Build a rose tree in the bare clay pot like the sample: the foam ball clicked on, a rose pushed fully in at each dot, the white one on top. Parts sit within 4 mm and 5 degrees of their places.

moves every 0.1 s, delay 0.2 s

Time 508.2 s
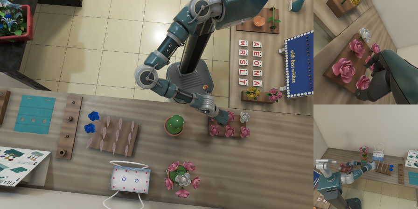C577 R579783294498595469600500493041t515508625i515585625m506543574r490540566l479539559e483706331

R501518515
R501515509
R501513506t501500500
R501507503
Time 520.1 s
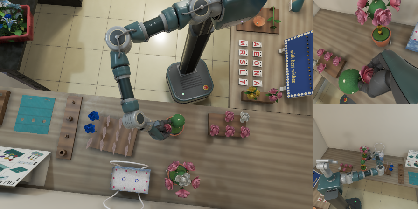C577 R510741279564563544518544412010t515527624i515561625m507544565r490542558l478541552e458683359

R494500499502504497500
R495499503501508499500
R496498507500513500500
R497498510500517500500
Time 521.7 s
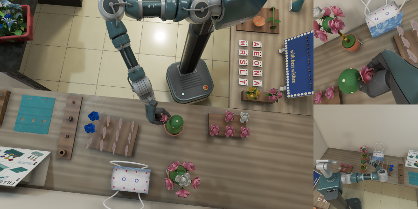C577 R507741289577560480446546429012t515527624i515563625m507544566r490542559l478540554e453666385

R506500510500521500500t500497500i500502500m500499500e498512509
R506500510500520500500t500495500i500507500m500500502r500500501l500500501e498514507
R506500508500518500500t500490500i500512500m500499505r500499504l501499504
R506499507500516500500t500485500i500516500m499500506r500499505
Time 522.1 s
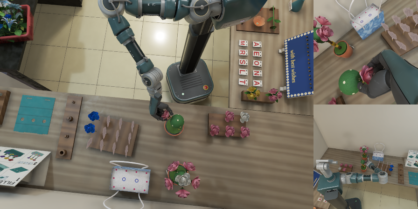C577 R508741292568560457427546449019t515523624i515569625m507544566r490542559l478540554e452670389

R505500505500512500500t500487500i500514500m499500507r500499504l501499504
R504500503500508500500i500509500m499499506r500499503l500500502
R502500502t500497500m500500505r500500502l500500502
Rm500501504r500500502
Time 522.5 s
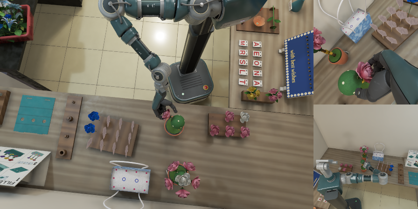C577 R509741294561560447421546460040t515509624i515584626m506543574r490541564l479539558e452672388

hold
R501500502
R500500502m500500501
Ri500499500
R500499501m500500499
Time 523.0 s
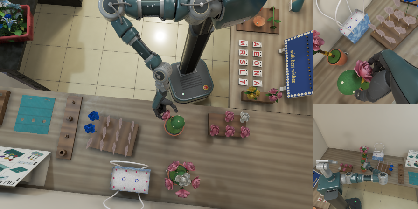C577 R509741294560560447420546461042t515508624i515586626m506544577r490541566l479539559e452672389

hold
R500498502i499498499m500500498
R499498503i500499500
R498498504
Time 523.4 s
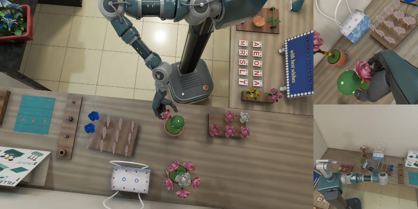C577 R509741294560560447420546461042t515508624i515585625m506544576r490541566l479539559e452672389

R497498505
R493496509m500500499
R489493513
R488492515
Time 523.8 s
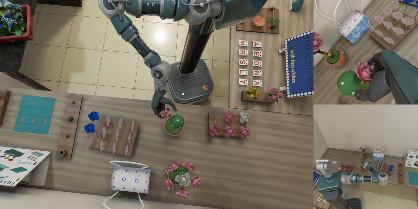C577 R506740297560560447420546461042t515508624i515585626m506544574r490541566l479539559e452671392

R489493514
R493496509
hold
hold
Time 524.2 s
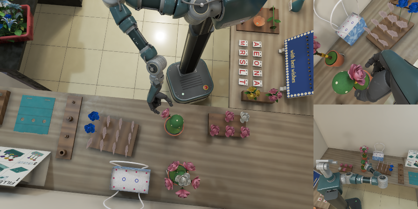C577 R502737301560560447420546461042t515508624i515585626m506544574r490541566l479539559e453666401

hold
hold
hold
R502500500
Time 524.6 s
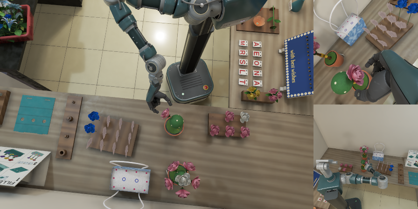C577 R502737301560560447420546461042t515508624i515585626m506544574r490541566l479539559e453666401

hold
hold
hold
R499494501501497501500t500496500i500504500
R498487502502493502500
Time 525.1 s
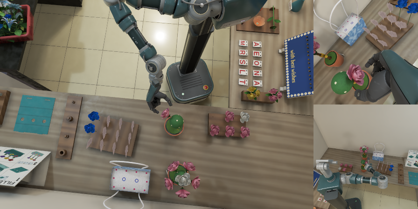C577 R502738301560560447420546461042t515508624i515585626m506544574r490541566l479539559e453667401

R498480503503488503500t500497500
R500476503504485504500
R501474502505483505500e508474503
R504474501505482506500
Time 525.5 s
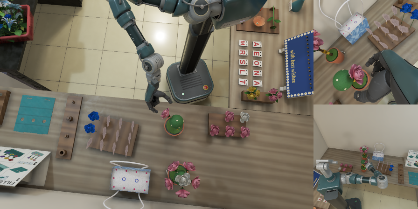C577 R501730303565565461426544450047t515504624i515589626m506544574r490541566l479539559e455658403

R509476500504481506500
R511478499504481506500
R514481498504481506500
R516483498503481507500
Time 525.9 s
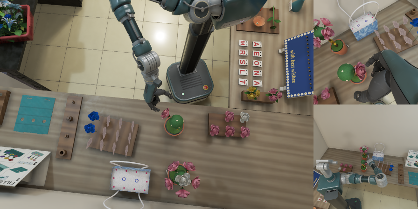C577 R504720303566573482437542435047t515504624i515589626m506544574r490541566l479539559e457652402

R519485497502480507500
R522487496502481507500
R524489495502481507500
R526490495502481507500
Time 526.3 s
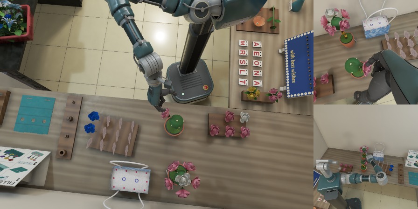C577 R510715303562579500450539423047t515504624i515589626m506544574r490541566l479539559e455655396

R527492494501481507500
R529494494500482507500
R531496494499482508500
R532498494499481508500
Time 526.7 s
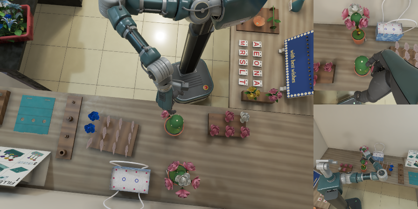C577 R521712301550585517470536412047t515504624i515589626m506544574r490541566l479539559e454663382

R533500493499481507500
R534501493498481507500
R535503493498481507500
R536504493497481507500e521539454
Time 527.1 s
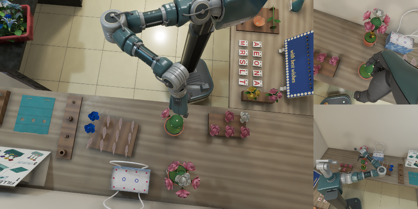C577 R532712298536589526488532406047t515504624i515589626m506544574r490541566l479539559e456678363

R537506494497481507500
R537508494496482507500
R537510494496482506500
R536511494495481506500
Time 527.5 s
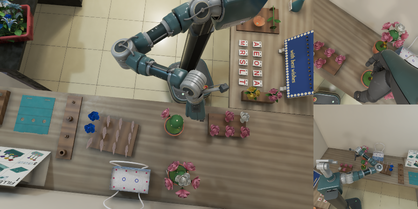C577 R546715295520593530510528405047t515504624i515589626m506544574r490541566l479539559e467693344

R536513494495481506500
R536514494494481505500
R536516494494482505500
R535517494494482505500
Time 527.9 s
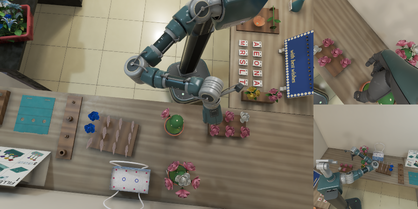C577 R559720292504596527533524409047t515504624i515589626m506544574r490541566l479539559e479701332

R534519494494482504500
R533521495493481503500
R531522495493481503500
R530523496492481503500
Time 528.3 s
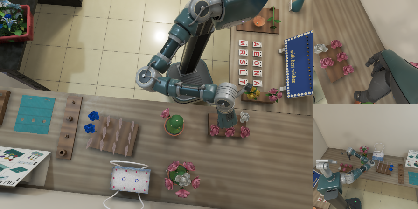C577 R572728288492598518554519418047t515504624i515589626m506544574r490541566l479539559e490706325

R529524496492482502500
R528526496492482502500
R526527496493482501500
R524529497492481501500
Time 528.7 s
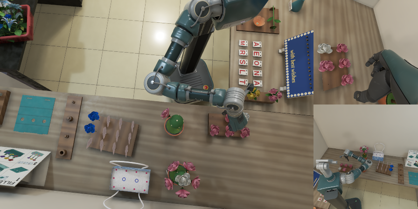C577 R584738285485599505573514433047t515504624i515589626m506544574r490541566l479539559e498711322

R521530498492481500500
R519531499492481500500
R517532499492482499500
R515533499492482498500e501510506
